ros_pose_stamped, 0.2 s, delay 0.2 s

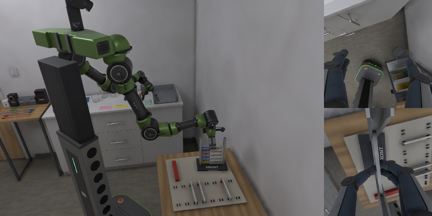R 448 -547 963, -5 -17 -99, -79 -59 14, 4, tips 0 -11 145, 12 10 147, -12 11 146. L 714 221 972, 7 -1 -100, 39 -92 3, 126, tips 0 75 145, 12 -74 147, -12 -74 147. Base. Camera -591 -1088 1870, 65 59 -47, 64 -76 -6
right_pose: {position: {x: 0.4478, y: -0.5475, z: 0.9627}, orientation: {x: 0.892, y: -0.444, z: 0.016, w: 0.085}}
right_gripper: {position: 0.0044}
right_thumb: {thumb_x: 0.0000, thumb_y: -0.0110, thumb_z: 0.1452}
right_index: {index_x: 0.0115, index_y: 0.0104, index_z: 0.1468}
right_middle: {middle_x: -0.0115, middle_y: 0.0106, middle_z: 0.1462}
left_pose: {position: {x: 0.7144, y: 0.2209, z: 0.9716}, orientation: {x: 0.979, y: 0.199, z: 0.031, w: 0.009}}
left_gripper: {position: 0.1261}
left_thumb: {thumb_x: 0.0000, thumb_y: 0.0752, thumb_z: 0.1454}
left_index: {index_x: 0.0115, index_y: -0.0741, index_z: 0.1465}
left_middle: {middle_x: -0.0115, middle_y: -0.0741, middle_z: 0.1465}
base: {forward: 0.0000, left: 0.0000, turn_left: 0.000}

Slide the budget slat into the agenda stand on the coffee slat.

right_pose: {position: {x: 0.4476, y: -0.5472, z: 0.9624}, orientation: {x: 0.892, y: -0.444, z: 0.016, w: 0.085}}
right_gripper: {position: 0.0138}
right_thumb: {thumb_x: 0.0000, thumb_y: -0.0163, thumb_z: 0.1451}
right_index: {index_x: 0.0115, index_y: 0.0155, index_z: 0.1466}
right_middle: {middle_x: -0.0115, middle_y: 0.0141, middle_z: 0.1462}
left_pose: {position: {x: 0.7145, y: 0.2210, z: 0.9715}, orientation: {x: 0.979, y: 0.199, z: 0.031, w: 0.009}}
